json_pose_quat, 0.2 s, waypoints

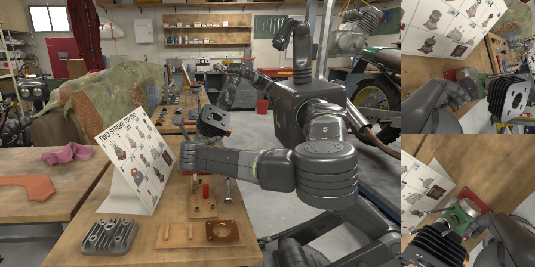R 318 -171 254, 11 93 -36, 41 -37 -83, 70, tips 15 4 124, 23 89 126, 6 90 125, -10 40 66, -21 39 60. L 378 128 200, -59 -81 -2, -68 49 54, 70, tips 15 -5 124, 21 -89 125, 4 -89 125, -12 -90 122, -28 -92 108. Base. Camera 370 893 499, 4 -94 -33, -100 -4 -2
{"right": {"position": [0.318, -0.171, 0.254], "rotation": [0.543, -0.811, -0.145, -0.162], "gripper": 0.070, "thumb": [0.015, 0.004, 0.124], "index": [0.023, 0.089, 0.126], "middle": [0.006, 0.090, 0.125], "ring": [-0.010, 0.040, 0.066], "little": [-0.021, 0.039, 0.060]}, "left": {"position": [0.378, 0.128, 0.200], "rotation": [0.687, 0.491, -0.521, 0.126], "gripper": 0.070, "thumb": [0.015, -0.005, 0.124], "index": [0.021, -0.089, 0.125], "middle": [0.004, -0.089, 0.125], "ring": [-0.012, -0.090, 0.122], "little": [-0.028, -0.092, 0.108]}, "base": [0.000, 0.000, 0.000]}

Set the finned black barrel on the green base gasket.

{"right": {"position": [0.318, -0.170, 0.253], "rotation": [0.547, -0.808, -0.144, -0.163], "index": [0.024, 0.089, 0.126]}, "left": {"position": [0.386, 0.081, 0.201], "rotation": [0.763, 0.532, -0.339, 0.139], "gripper": 0.069}}
